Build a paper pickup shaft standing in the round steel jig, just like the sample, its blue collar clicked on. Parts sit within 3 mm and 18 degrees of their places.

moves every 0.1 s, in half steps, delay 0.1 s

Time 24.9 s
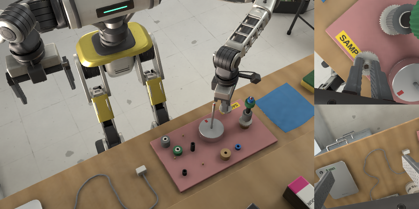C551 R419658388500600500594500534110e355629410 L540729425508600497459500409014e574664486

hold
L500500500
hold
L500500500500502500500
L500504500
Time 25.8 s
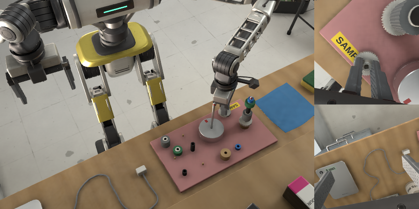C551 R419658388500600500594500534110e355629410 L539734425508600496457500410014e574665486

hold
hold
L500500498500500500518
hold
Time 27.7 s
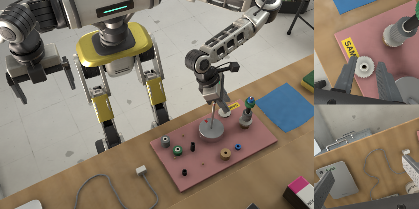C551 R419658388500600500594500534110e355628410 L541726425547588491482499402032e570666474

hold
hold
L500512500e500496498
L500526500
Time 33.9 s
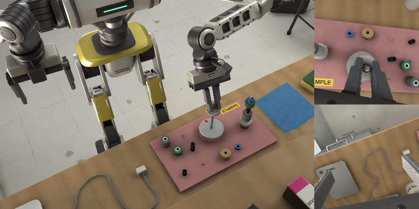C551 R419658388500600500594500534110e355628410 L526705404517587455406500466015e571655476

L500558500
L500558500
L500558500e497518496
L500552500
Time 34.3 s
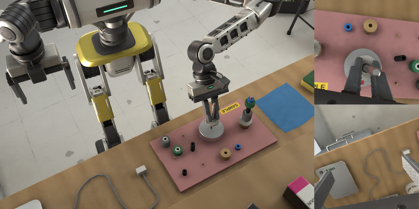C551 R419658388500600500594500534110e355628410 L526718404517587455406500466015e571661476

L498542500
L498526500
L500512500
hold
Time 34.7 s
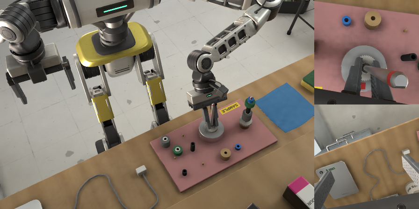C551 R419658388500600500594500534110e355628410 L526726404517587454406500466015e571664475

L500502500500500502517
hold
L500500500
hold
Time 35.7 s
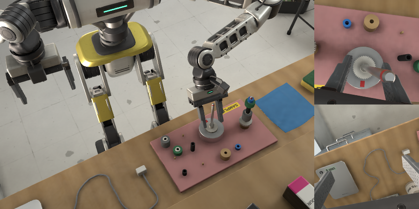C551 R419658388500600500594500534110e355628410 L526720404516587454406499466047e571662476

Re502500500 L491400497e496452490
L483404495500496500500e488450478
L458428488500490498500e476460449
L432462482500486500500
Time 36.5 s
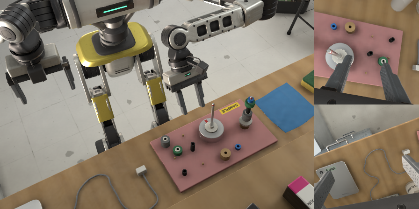C551 R419658388500600500594500534110e355628410 L508699399522587457411500455047e560651457

L437576486500488500500
L439574485500488500500e437536447
L447562486500490500500
L460546490500492500500
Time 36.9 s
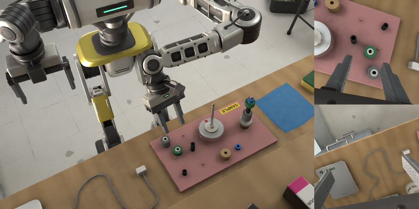C551 R419658388500600500594500534110e355628410 L494716396526588459416500446047e547660443

L479526495
L494508499
hold
hold
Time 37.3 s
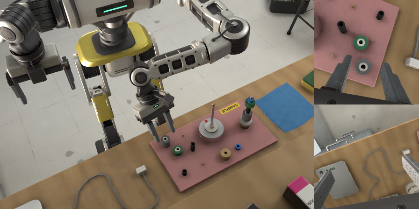C551 R419658388500600500594500534110e355628410 L488722395528587461418501443047e541664439

hold
L502522500
L502542500
L502548502
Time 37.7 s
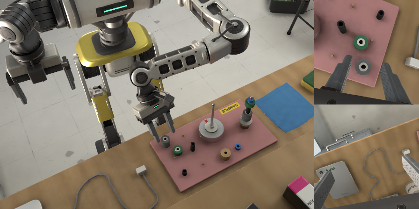C551 R419658388500600500594500534110e355628410 L489724395528587460418500443047e541665439

L500540500498500500493
L500528500
L500514500
hold
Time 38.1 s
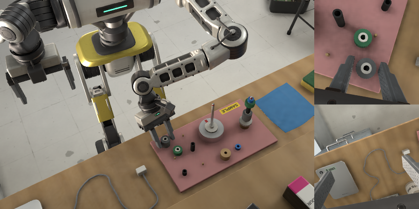C551 R419658388500600500594500534110e355628410 L489733395528587460418500443040e540669440

hold
L500500500502500500460
hold
L500500500
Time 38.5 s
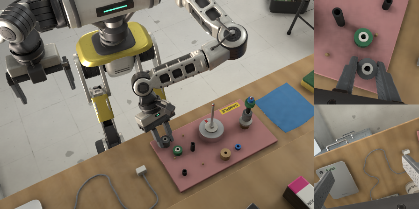C551 R419658388500600500594500534110e355628410 L489733395528587460418500443029e540670440

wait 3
L500494500
L500486500
L500474500
L500462500
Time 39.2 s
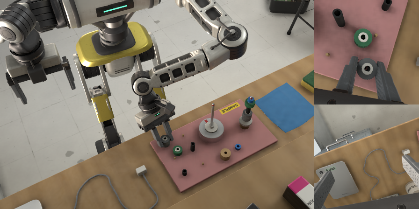C551 R419658388500600500594500534110e355628410 L489732395528588461418500443028e540669440

L502450500
L504440501
L517428503
L530420507e531450517
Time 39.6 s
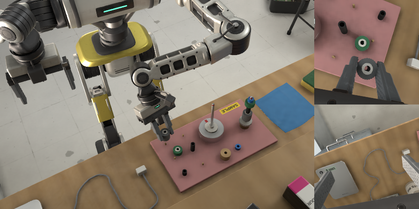C551 R419658388500600500594500534110e355628410 L489721395528587460418500443028e542664440

Re498498502 L538418508e536448525
L540418508500500500500e537454529
L540422510e535460531
L538426508
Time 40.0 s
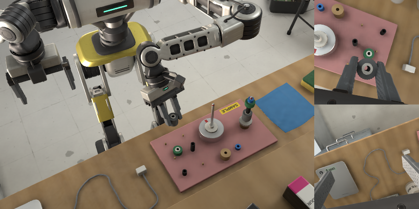C551 R419658388500600500594500534110e355628410 L497703396527588460418500443028e549653445

L532442507500500500500
L525460506
L514480502
L504494499
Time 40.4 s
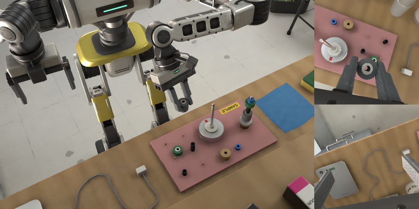C551 R419658388500600500594500534110e355628410 L504690398527588460418500443028e554647450

hold
hold
hold
L528502508
L559502517
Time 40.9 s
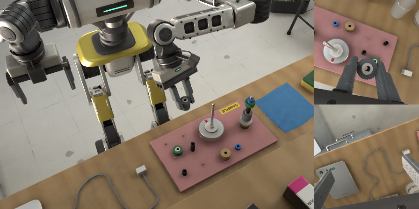C551 R419658388500600500594500534110e355628410 L505689398527588460418500443028e555647451

L582502521
L585504523
L564510518
L538516510
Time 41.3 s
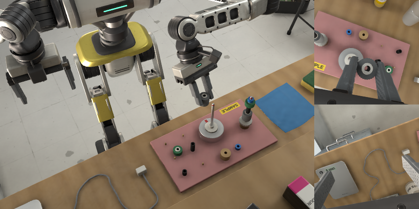C551 R419658388500600500594500534110e355628410 L520690402527588460418499443028e565649464

L517512503
L504504501
hold
hold
hold
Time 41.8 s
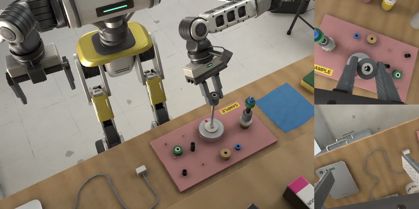C551 R419658388500600500594500534110e355628410 L526692404527588460418500443028e568651469

L500504500
L500506500
L500508500
L500510500
L500512500
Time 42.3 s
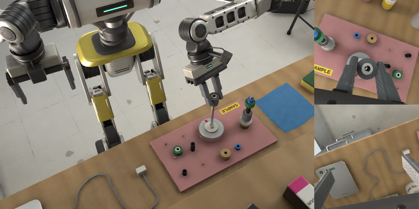C551 R419658388500600500594500534110e355628410 L526693404527588460418500443028e568651469

L500510500
L500506500
hold
hold
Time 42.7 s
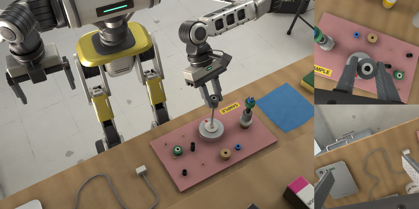C551 R419658388500600500594500534110e355628410 L526696404527588460418500443028e568652469

hold
L500522500
L502546500e503512504
L502558500
L500560502
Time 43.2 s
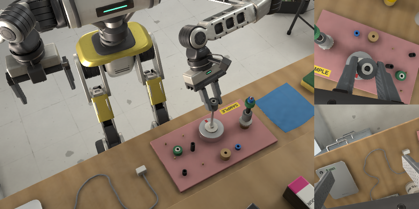C551 R419658388500600500594500534110e355628410 L526701404527588460418500443028e568654469

L500564502
L500566502
L502558502
L500546500
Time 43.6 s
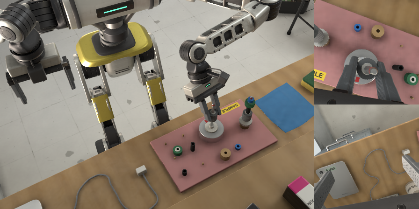C551 R419658388500600500594500534110e355628410 L526714404528588460418500443028e568660469

L500530500
L500514500
hold
L500500500500500500518
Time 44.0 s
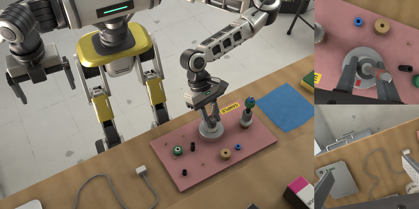C551 R419658388500600500594500534110e355628410 L526721404527587460418500443028e568664469

hold
hold
hold
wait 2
L500472500
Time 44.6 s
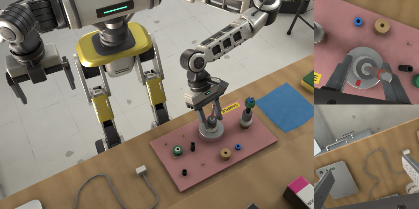C551 R419658388500600500594500534110e355628410 L526721404527587460418500443046e568664469

L500442500
L498418498500498500500e502456498
L497406496500496500500
L491404491500492500500
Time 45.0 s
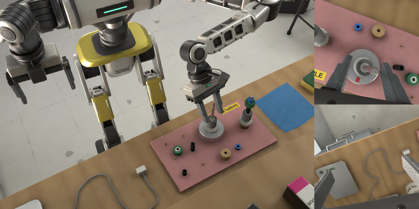C551 R419658388500600500594500534110e355628410 L526710404528587460418500443046e568658469

L483416482502482500484
L466450463502464500500
L450494451500450500500e428476404
L455544457500456500500e435488423
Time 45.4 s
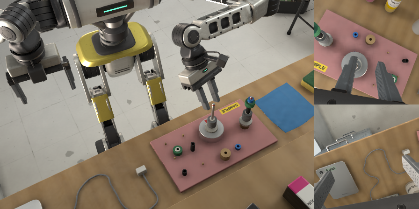C551 R419658388500600500594500534110e355628410 L522693400533588465428500431030e562650460

L471582470500470498500
L480598479500478500500
L479598481498480500500
L481582485498484500500
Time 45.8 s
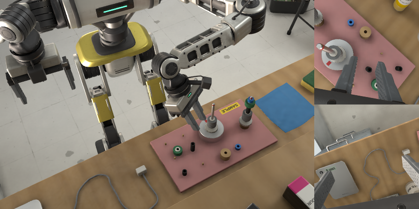C551 R419658388500600500594500534110e355628410 L514708392542588476449500414030e550654446

L486560488500488500500
L493534493
hold
hold
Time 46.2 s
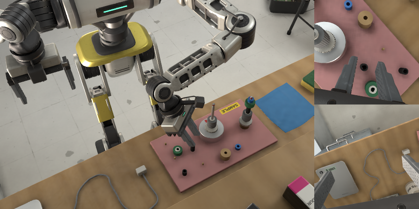C551 R419658388500600500594500534110e355628410 L511722389544587480457500410030e545661442

hold
hold
L500522500
L500544502
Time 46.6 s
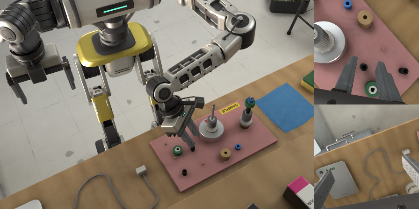C551 R419658388500600500594500534110e355628410 L511722389544587479457500410030e545661442

L500550502500498500500
L500542500498498500493
L500528500
L500514500
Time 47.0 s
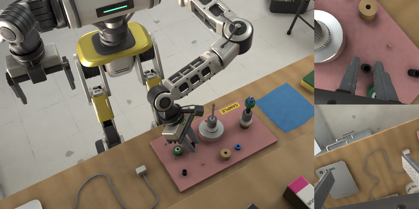C551 R419658388500600500594500534110e355628410 L511732390544587479458500409023e544667442

hold
hold
L500500500500500500476
hold
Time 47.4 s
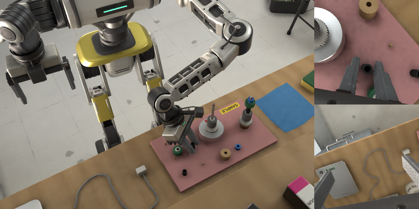C551 R419658388500600500594500534110e355628410 L511733389544587479458500409013e544667442

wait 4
L500494500
L500484500
L500472500
L500462500
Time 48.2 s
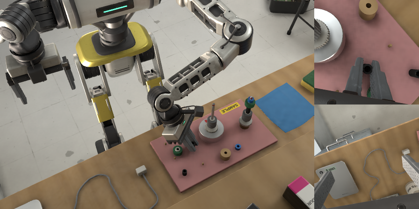C551 R419658388500600500594500534110e355628410 L511731389544587479458500409013e544667442

L500446500502504500500e506466501
L502426500502510500500e511456504
L502410498500524500500e522448513
L500400498500540500500e530442524
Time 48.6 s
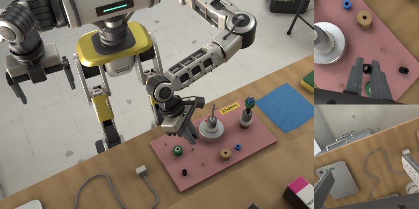C551 R419658388500600500594500534110e354627410 L511719389543587478455500411013e546660442

L502396498500548500500e533444531
L500400498500548500500e532446535
L500420500500542500500e525460530
L500444500500532500500
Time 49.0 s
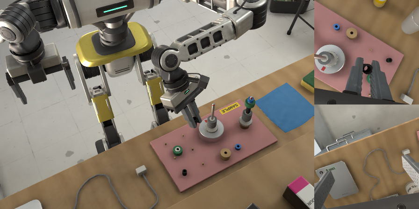C551 R419658388500600500594500534110e355628410 L511697389533587465428500431013e553647449

L500472498500518500500
L500492498
hold
hold
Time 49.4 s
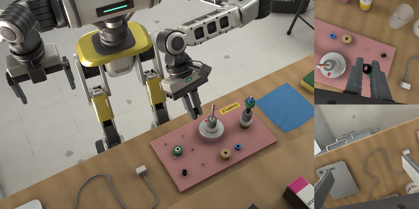C551 R419658388500600500594500534110e355628410 L511689389528587460418500443013e555644452

hold
L522500521
L543502544
L558502558
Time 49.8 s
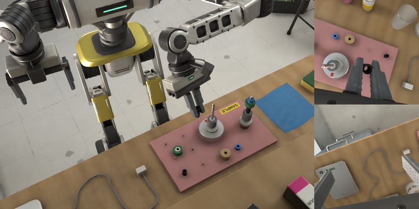C551 R418658387500600500594500534110e355628410 L514689392528587460418500443013e557644454

L558504562
L544512546
L526518526
L512514510
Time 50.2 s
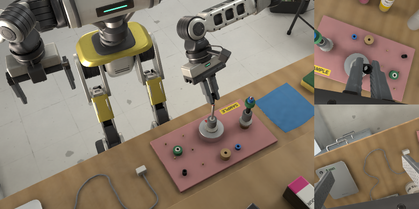C551 R419658388500600500594500534110e355628410 L525691403528587460418500443013e567647468

hold
L498500500
hold
hold
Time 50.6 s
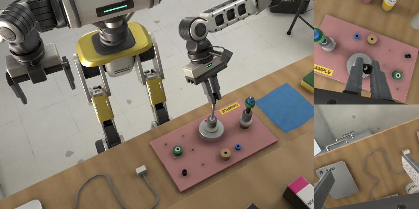C551 R419658388500600500594500534110e355628410 L526692404528587460418500443013e568648469

hold
L500502500
L502504500
L502506500
L500508500
L500510500
